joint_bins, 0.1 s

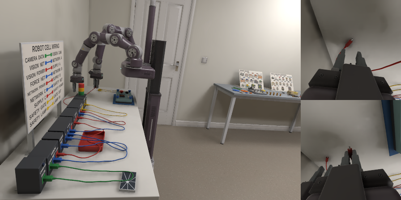R joints -31 30 45 92 0 12 137, 352 -13 897, 1 1 -100, -96 26 -1, 11. L joints -20 63 16 72 0 30 -85, 499 29 858, -1 1 -100, -96 26 1, 36. Torso joints 808. Base. Camera 151 1630 1322, -16 -94 -29, -98 13 12

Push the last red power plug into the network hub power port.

128 128 128 128 128 128 128 0 128 128 128 128 128 128 128 97 128 128 128 128
